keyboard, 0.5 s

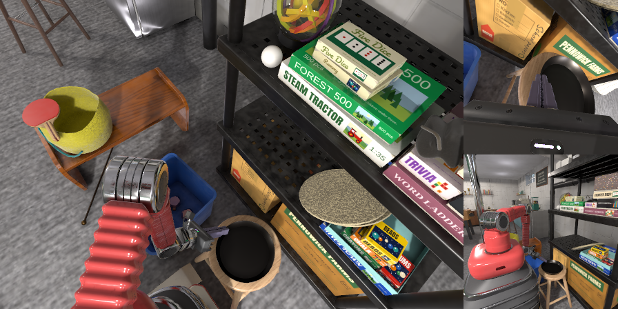R 33 1085 263, 71 63 30, 65 -43 -63, 2. Camera 1567, 5 87 49, 100 -6 0

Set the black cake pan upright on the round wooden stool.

> d1 f2 l1 x2
